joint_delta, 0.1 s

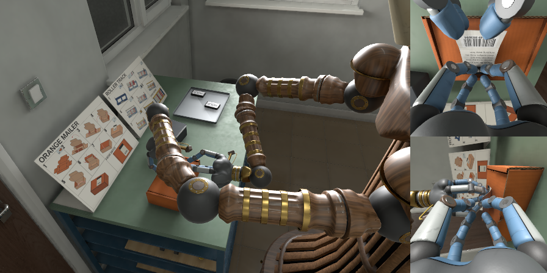R joints 23 79 -122 127 -13 -111 -22, 668 -25 942, 99 -7 -14, -5 71 -70, 31, tips 0 -25 178, 24 0 179, 0 25 178, -23 0 179. L joints 13 89 -94 73 90 -86 10, 776 -27 907, 0 1 -100, -65 76 0, 18, tips 0 20 176, 18 0 176, 0 -18 176, -20 -1 176. Torso joints 258. Base. Camera 410 681 1783, 20 -72 -67, -97 -25 -2

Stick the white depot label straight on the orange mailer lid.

R543515478550498497507499t500500499i501500500m500499501r499500500 L500498499500500501500504t500502501i502500501m500497501r499501500 T502 B500500500
